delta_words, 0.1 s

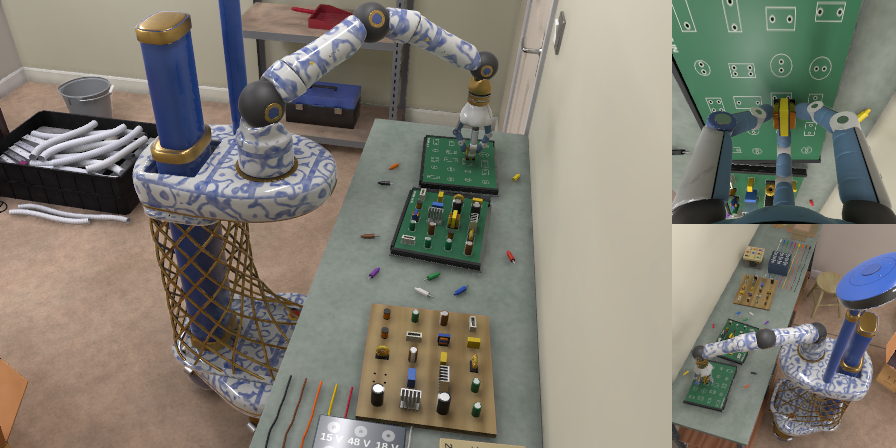R 390 875 1497, 1 100 0, 77 -1 -63, 26, tips 0 -21 146, 19 11 146, -17 10 146. Base. Camera 940, 0 61 79, 100 0 0

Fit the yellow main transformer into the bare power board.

R left 2 down 2 cw 1 tipleft 1 close 15t500509496i489492494m510495496 B500500500
